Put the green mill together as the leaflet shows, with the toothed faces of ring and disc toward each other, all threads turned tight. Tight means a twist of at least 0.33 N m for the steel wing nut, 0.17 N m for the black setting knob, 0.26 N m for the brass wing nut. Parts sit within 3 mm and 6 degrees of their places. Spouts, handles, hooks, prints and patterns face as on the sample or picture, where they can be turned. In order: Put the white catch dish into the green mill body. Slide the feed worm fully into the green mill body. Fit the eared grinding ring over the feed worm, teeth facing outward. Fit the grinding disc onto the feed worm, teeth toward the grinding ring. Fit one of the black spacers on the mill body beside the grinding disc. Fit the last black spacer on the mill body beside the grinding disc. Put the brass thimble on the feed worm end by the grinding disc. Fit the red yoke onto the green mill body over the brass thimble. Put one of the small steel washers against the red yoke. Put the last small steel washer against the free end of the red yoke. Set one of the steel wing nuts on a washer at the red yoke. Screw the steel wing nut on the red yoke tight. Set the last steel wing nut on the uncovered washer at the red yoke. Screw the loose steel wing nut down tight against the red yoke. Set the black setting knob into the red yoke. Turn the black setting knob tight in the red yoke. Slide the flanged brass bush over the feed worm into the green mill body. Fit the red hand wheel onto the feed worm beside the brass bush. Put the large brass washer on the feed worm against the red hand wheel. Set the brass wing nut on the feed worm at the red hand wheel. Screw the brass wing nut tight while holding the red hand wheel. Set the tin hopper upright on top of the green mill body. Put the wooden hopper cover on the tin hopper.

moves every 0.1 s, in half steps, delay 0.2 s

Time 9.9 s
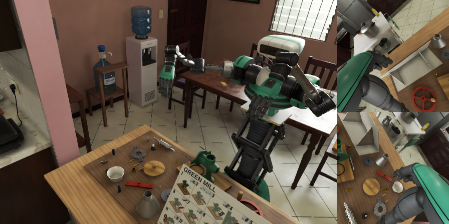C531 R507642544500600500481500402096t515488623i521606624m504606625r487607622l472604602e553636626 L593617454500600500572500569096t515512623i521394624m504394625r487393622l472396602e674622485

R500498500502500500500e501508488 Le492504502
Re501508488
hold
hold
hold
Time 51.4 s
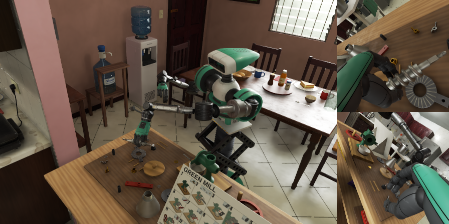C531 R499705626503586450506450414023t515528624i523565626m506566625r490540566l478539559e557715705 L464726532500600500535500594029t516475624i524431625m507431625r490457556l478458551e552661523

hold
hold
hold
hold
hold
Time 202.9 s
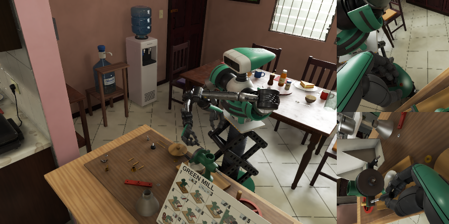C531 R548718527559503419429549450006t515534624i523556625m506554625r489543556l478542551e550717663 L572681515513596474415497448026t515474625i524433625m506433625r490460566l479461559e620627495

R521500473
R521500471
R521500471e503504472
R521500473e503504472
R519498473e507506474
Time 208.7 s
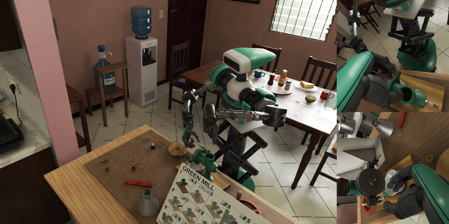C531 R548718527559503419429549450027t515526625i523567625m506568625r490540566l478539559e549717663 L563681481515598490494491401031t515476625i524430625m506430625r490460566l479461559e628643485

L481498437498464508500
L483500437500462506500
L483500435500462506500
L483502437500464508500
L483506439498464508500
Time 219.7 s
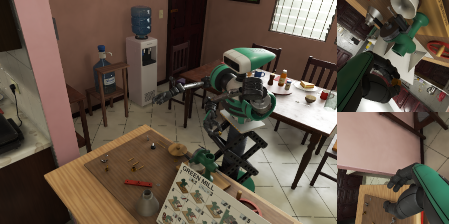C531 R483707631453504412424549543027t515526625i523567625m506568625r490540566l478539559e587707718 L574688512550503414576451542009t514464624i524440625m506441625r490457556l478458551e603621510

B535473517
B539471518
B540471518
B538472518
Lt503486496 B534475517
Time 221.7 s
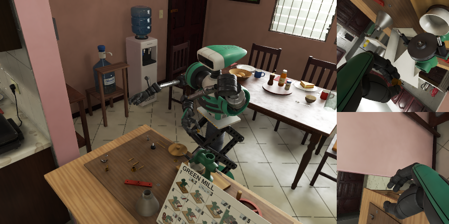C531 R443708626462504408420549535027t515526625i523567625m506568625r490540566l478539559e539707722 L545692516559503419571450550009t515464624i524440625m506441625r490457556l478458551e573621520

L481598489e436556505
L483594489e442558505
L488576491e456548504
L490556494
L494528498
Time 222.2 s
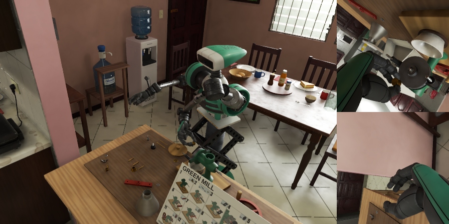C531 R443708626462504408420549535027t515526625i523567625m506568625r490540566l478539559e539707722 L541715514559502419571450550009t515464624i524440625m506441625r490457556l478458551e558633522

hold
hold
hold
L502500500
hold
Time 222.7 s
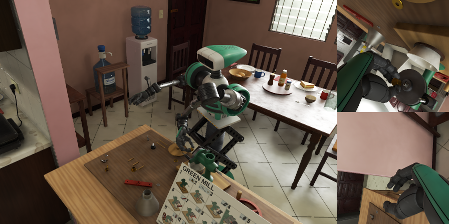C531 R443708626462504408420549535027t515526625i523567625m506568625r490540566l478539559e539707722 L540719513559503419571451550009t515464624i524440625m506441625r490457556l478458551e556636522

L506502494
L511504487500500498500
L513506485498500498500
L513506485498498498500e505512486
Le505510486
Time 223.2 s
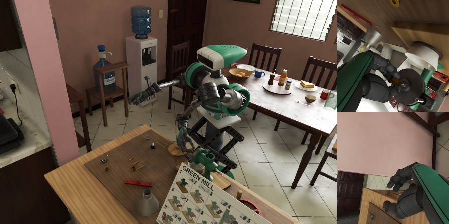C531 R443708626462504408420549535027t515526625i523567625m506568625r490540566l478539559e539707722 L542720511559502419571450551009t515464624i524440625m506441625r490457556l478458551e557636521

hold
L500498500
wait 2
Lt503486495i497509496
L500498498
hold
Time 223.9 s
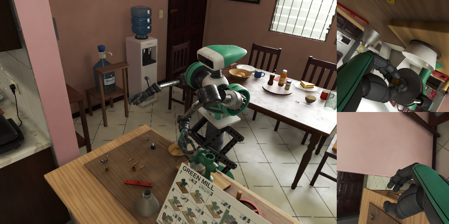C531 R443708626462504408420549535027t515526625i523567625m506568625r490540566l478539559e539707722 L543720510560501420570450551009t515464624i524440625m506441625r490457556l478458551e558638520

hold
hold
L502500500496502496500
L502502500492502494500e490518500
L502502498492500494500
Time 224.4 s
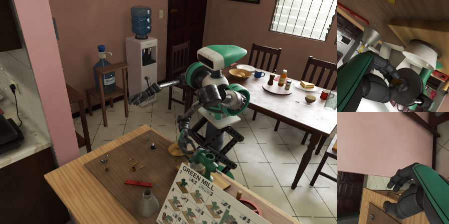C531 R443708626462504408420549535027t515526625i523567625m506568625r490540566l478539559e539707722 L543720510560501420570450551009t515465624i523440625m506441625r490457556l478458551e557638520

L504502494494500496500e498518492
L506500492e504510490
L508500494e507508488
L506500496
hold
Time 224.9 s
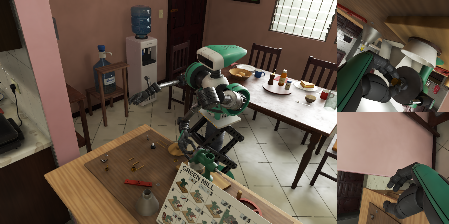C531 R443708626462504408420549535027t515526625i523567625m506568625r490540566l478539559e539707722 L544720509559495419568450553009t515465624i523440625m506441625r490457556l478458551e557641518

hold
hold
hold
Lt501486496i499509498m500504499
hold
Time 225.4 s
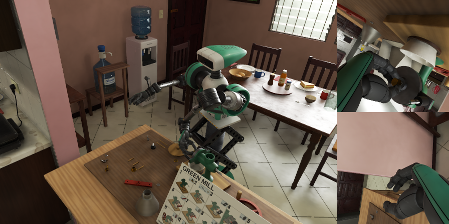C531 R443708626462504408420549535027t515526625i523567625m506568625r490540566l478539559e539707722 L544720509559495419569450553009t515465624i523440625m506441625r490457556l478458551e558641517

hold
hold
L502500496t502487495m500506497
L506500494e509506486
L508500492e511508483
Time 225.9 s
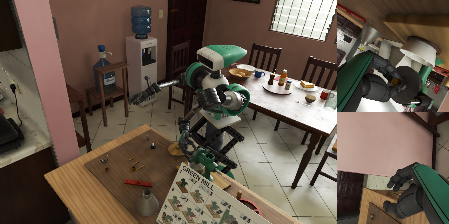C531 R443708626462504408420549535027t515526625i523567625m506568625r490540566l478539559e539707722 L544720508559495419568450553009t514464624i524440626m506440625r490457556l478458551e558641517

L506500494e508506490
L504498496e504504496
hold
L500498500
hold
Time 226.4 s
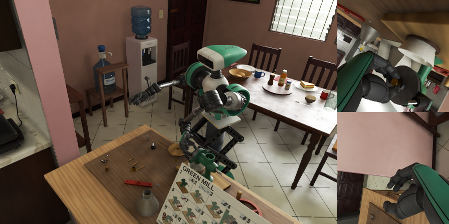C531 R443708626462504408420549535027t515526625i523567625m506568625r490540566l478539559e539707722 L545720507559495419568450553009t514464624i524441625m506440625r490457556l478458551e560642515

hold
hold
hold
L502500498
hold
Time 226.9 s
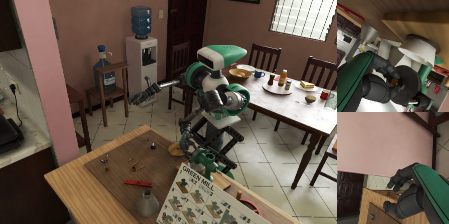C531 R443708626462504408420549535027t515526625i523567625m506568625r490540566l478539559e539707722 L545720507559495419568450553009t514464624i524441625m506440625r490457556l478458551e560642515

hold
L502498498
hold
hold
hold
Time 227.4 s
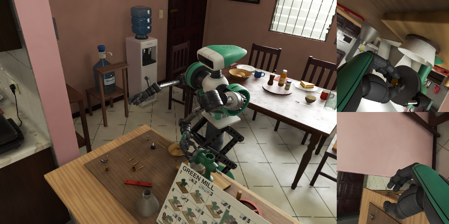C531 R443708626462504408420549535027t515526625i523567625m506568625r490540566l478539559e539707722 L546720507559495419569450553009t514464624i524441625m506440625r490457556l478458551e560642514

hold
Lt502490497i499507498m500504499
Lt501497499i500502499m500501499
Lt500501500i500499500m500499500
L502500500t500501500i499498500m500499500
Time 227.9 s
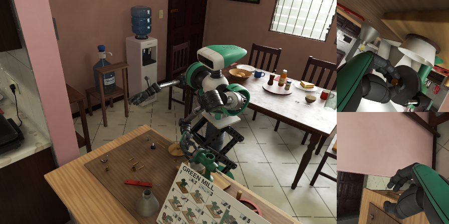C531 R443708626462504408420549535027t515526625i523567625m506568625r490540566l478539559e539707722 L546720507559495419569450553009t514465624i524441626m506440625r490457556l478458551e560642514

Lt500502500i499498500m500498500
Lt500502500i500498500m500497500
Lt500506500i500495500m500494500r500501501l500501501
Lt501508500i500493500m500492500r500500503l501502504
Li500495500m500496500r500501505l500501503
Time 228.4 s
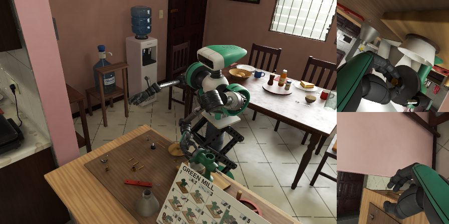C531 R443708626462504408420549535027t515526625i523567625m506568625r490540566l478539559e539707722 L546720507559495419568450553016t514468624i524437626m506437625r490457556l478458551e560642514

Lr500503505l501502505
Lr500502505l500500503
Lr500501504l500500503
Ll500500502
Lr500500502
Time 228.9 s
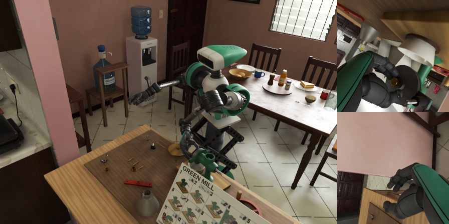C531 R443708626462504408420549535027t515526625i523567625m506568625r490540566l478539559e539707722 L546720507559495419568450553028t515475624i524432626m506432625r490460563l478460557e560642514

Lr500500502
L498500502l501500501
L487500517
L476498535
L464498548l500501501e460504544
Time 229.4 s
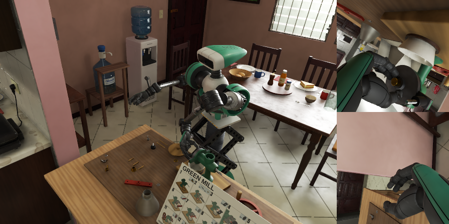C531 R443708626462504408420549535027t515526625i523567625m506568625r490540566l478539559e539707722 L545720508559495419568450553028t515475624i524432626m506432625r490460566l479460559e559643515

L460500554e456496554
L454500550500496506500
L452502538503492512500t500503500i500497500m500497500
L451502512507488520500t500505500i500494500m500494500
L453506486509484528500i500495500
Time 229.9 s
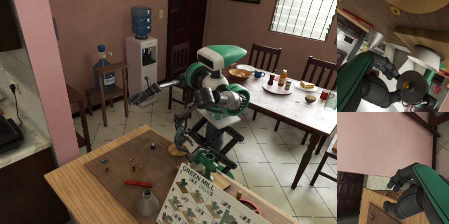C531 R443708626462504408420550535027t515526625i523567625m506568625r490540566l478539559e539707722 L535720519560496420569452554028t515475624i524431626m506432625r490460566l478461560e550644525

L455506470510482534500
L456504466510480534500
L458504468510480534500
L458506468510480534500e511500485
L458506468510482534500
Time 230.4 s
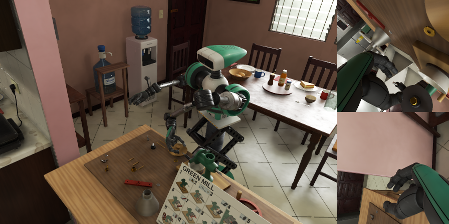C531 R443708626462504408420549535027t515526625i523567625m506568625r490540566l478539559e539707722 L524722515570519432570465562039t515480624i524426626m506426625r490460566l478461560e552646521

L460506466510482534500
L460506466510482534500
L460506466510480534500
L460506468508480534500
L460506468508482534500
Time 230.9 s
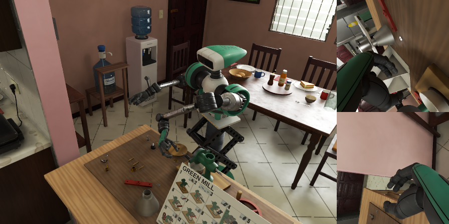C531 R443708626462504408420549535027t515526625i523567625m506568625r490540566l478539559e539707722 L512726506571548449565482574039t515480624i524426626m506426625r490460566l478461560e555648517

L460504468509482532500
L462506466509480532500e508508490
L462506466510480534500e508508490
L462506468510482534500e513518481
L462508468510482534500e513526479
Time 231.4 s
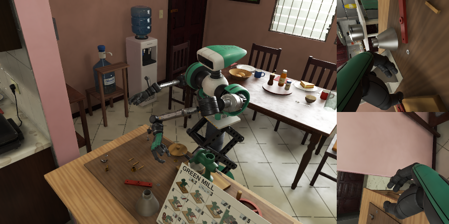C531 R443708626462504408420549535027t515526625i523567625m506568625r490540566l478539559e539707722 L501728498562571466554493584039t515480624i524426626m506426625r490460566l478461560e557650514

L462508468510480534500e513526481
L462506466508480536500e509516488
L464508468508480534500
L464508468510480534500
L462508468510480534500
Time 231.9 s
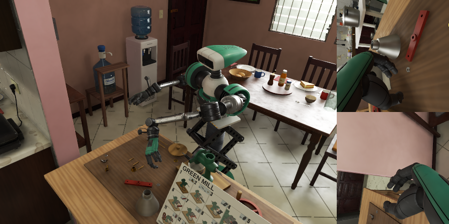C531 R443708626462504408420549535027t515526625i523567625m506568625r490540566l478539559e539707722 L491731490542589481540500592039t515480624i524426626m506426625r490460566l478461560e559656510

L464508468510480534500
L464508468508480534500
L464508468508482534500
L465510470509482532500
L471508473509484528500
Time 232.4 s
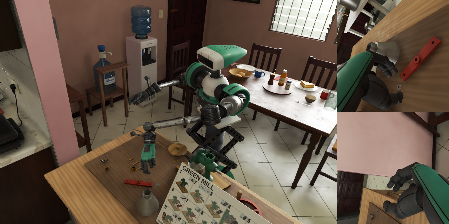C531 R443708626462504408420549535027t515526625i523567625m506568625r490540566l478539559e539707722 L481733483519598493524502597039t515480624i524426626m506426625r490460566l478461560e560661508

L477506479505486524500
L487502489503492514500
L496500496
hold
hold
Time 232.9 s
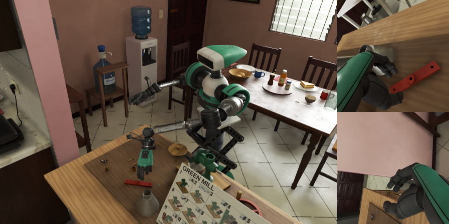C531 R443708626462504408420549535027t515526625i523567625m506568625r490540566l478539559e539707722 L475735478500600500512500599039t515480624i524426626m506426625r490460566l478461560e560664508

hold
L490514496
L482532495
L474552493500502502500e467532528
L474558491
L482550493
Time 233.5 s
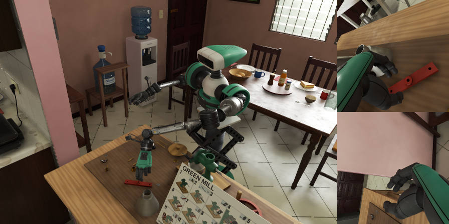C531 R443708626462504408420549535027t515526625i523567625m506568625r490540566l478539559e539707722 L472739477500600500513500599039t515480624i524426626m506426625r490460566l478461560e557668511

L494538496
L500518498
hold
hold
L500500500
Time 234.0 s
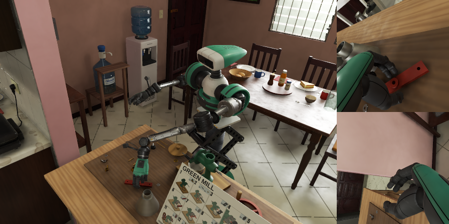C531 R443708626462504408420549535027t515526625i523567625m506568625r490540566l478539559e539707722 L469749476500600500513500599039t515480624i524426626m506426625r490460566l478461560e553674515

hold
hold
L500500500
L500502500
hold
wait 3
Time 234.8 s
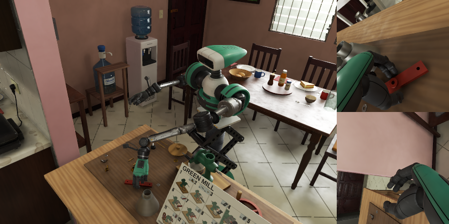C531 R443708626462504408420549535027t515526625i523567625m506568625r490540566l478539559e539707722 L469750476499600500513500599039t515480624i524426626m506426625r490460566l478461560e553674515

hold
L500502500
L500504500
hold
hold
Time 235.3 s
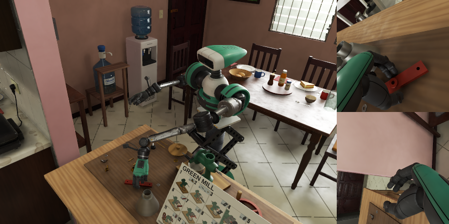C531 R443708626462504408420549535027t515526625i523567625m506568625r490540566l478539559e539707722 L469750476499600500513500599039t515480624i524426625m506426625r490460566l478461560e553674515

hold
hold
Lt501501500
Lt500495500i500505500m500504500
hold
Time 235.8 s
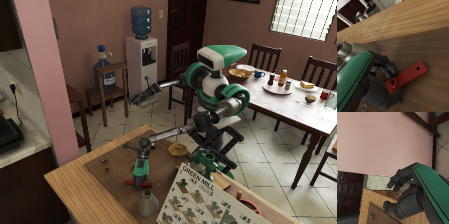C531 R443708626462504408420549535027t515526625i523567625m506568625r490540566l478539559e539707722 L469750476499600500513500599039t515480624i524426625m506426625r490460566l478461560e553674515

Li500506500m500504500
Lt500496500i500507499m500504500
Lt500496500m500504500
Li500507499m500504500
Lt501497500i500504500m500504500
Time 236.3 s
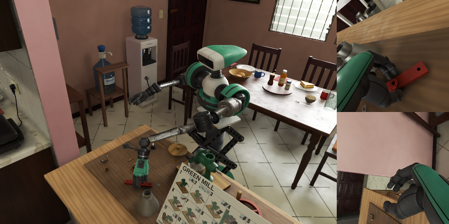C531 R443708626462504408420549535027t515526625i523567625m506568625r490540566l478539559e539707722 L469750476499600500513500599027t514474624i524432625m506432625r490460566l478461560e553674515

L502504500t501496500i500499500m500505500
Lt501500500i499500500m501500500
Lt501492498i499504499m500503499r500500498l501500499
Lt501484495i499508498m500507497r500500497l501500497
Lt502479493i499510497m499509496
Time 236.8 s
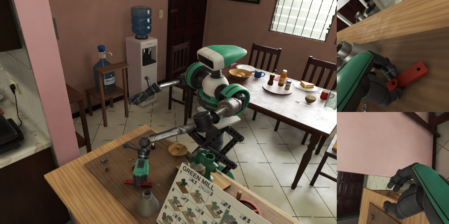C531 R443708626462504408420549535027t515526625i523567625m506568625r490540566l478539559e539707722 L469750476499600500513500599022t515472624i523435625m506435625r490460565l479461559e553674515

Lr500500497l501500497
L500504498t502480494m500509497r500500497l501499497
hold
Lr500500497l500500498
Ll500500498
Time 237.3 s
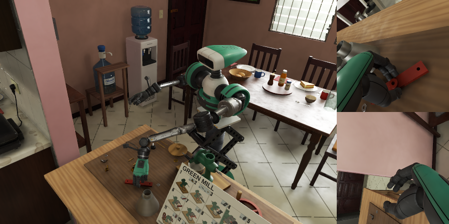C531 R443708626462504408420549535027t515526625i523567625m506568625r490540566l478539559e539707722 L469750476499600500513500599020t515471624i524436625m506436625r490460561l479460555e553674515

L500500498r500499497l500500498
L500490498
L500480498r500499498l500499498
L500474500
L502472502
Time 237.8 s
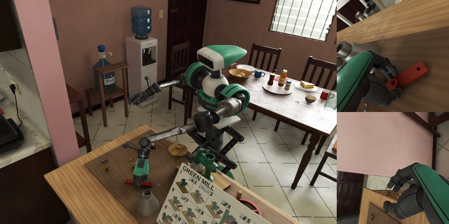C531 R443708626462504408420549535027t515526625i523567625m506568625r490540566l478539559e539707722 L469748476500600500513500599020t515471624i524436625m507435625r490459558l479460552e553673514

L502468502m499510496r499499499l500499499
L500460500
L500456498
L500462500r500498499
hold
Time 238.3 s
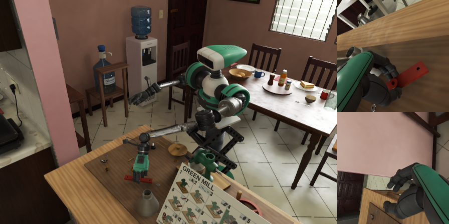C531 R443708626462504408420549535027t515526625i523567625m506568625r490540566l478539559e539707722 L469739476499600500513500599020t515471624i524436625m506435625r490458556l478459551e555669512

L500494502
hold
L500498500
L502488500e498486500
L502468500
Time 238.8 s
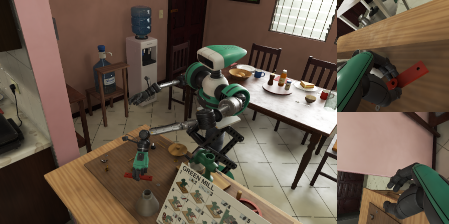C531 R443708626462504408420549535027t515526625i523567625m506568625r490540566l478539559e539707722 L469737476500600500513500599020t515471624i524436625m506435625r490457556l478459550e555667512

L500454500
L500450500
L502462500
L500478500
hold
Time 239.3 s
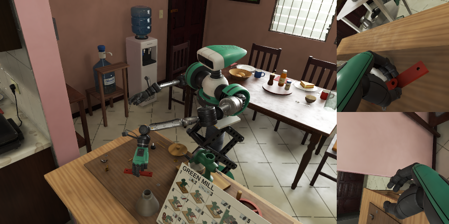C531 R443708626462504408420549535027t515526625i523567625m506568625r490540566l478539559e539707722 L469728476499600500513500599020t515471624i524436625m506435625r490457556l478459550e556662511

hold
hold
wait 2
B501494504
B503484512
B505472521
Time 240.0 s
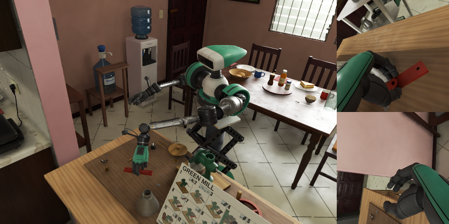C531 R443708626462504407420549535027t515526625i523567625m506568625r490540566l478539559e538707723 L469727476499600500513500599020t515471624i524436625m506435625r490457556l478459550e556662512

B507461528
B508452534
B510445540
B512440545
B513437547
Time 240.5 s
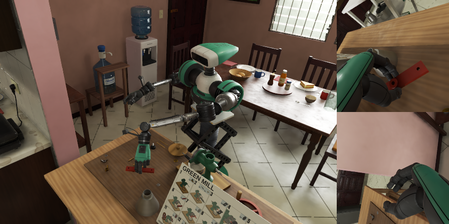C531 R428708627474504404417549525027t515526625i523567625m506568625r490540566l478539559e515707733 L473727481499600500501500600020t515471624i524436625m506435625r490457556l478459550e555662525

B513436547
B512438546
B511442543
B509448538
B508456532
